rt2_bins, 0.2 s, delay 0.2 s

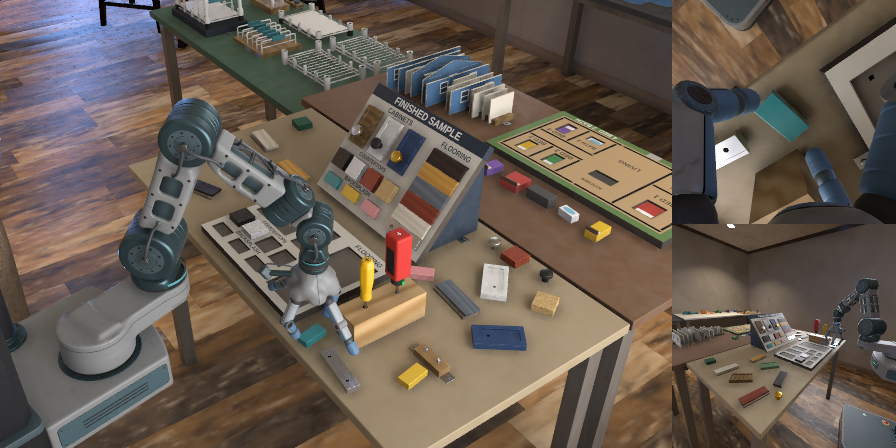R 436 -194 49, 0 9 -100, 100 0 0, 69, tips 0 -43 158, 124 0 139, 0 45 158, -124 0 138. Base. Camera -344 -1077 1137, 57 59 -58, 71 -70 -1

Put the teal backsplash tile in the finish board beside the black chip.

0 128 128 119 128 128 128 148 128 128 128 128 128 128 128 128 128 128 128 128 128 128 128
